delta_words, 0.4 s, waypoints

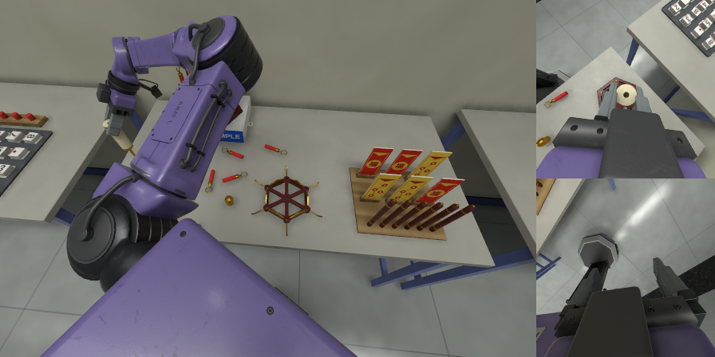R 503 356 -101, 0 100 0, 80 0 -60, 94. L -439 447 458, -55 76 -35, -54 0 84, 30. Base. Head 37 57. Camera 709, 0 84 54, 100 0 0

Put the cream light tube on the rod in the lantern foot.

R right 0 L down 97 away 1 tipaway 0 close 4 B500500500
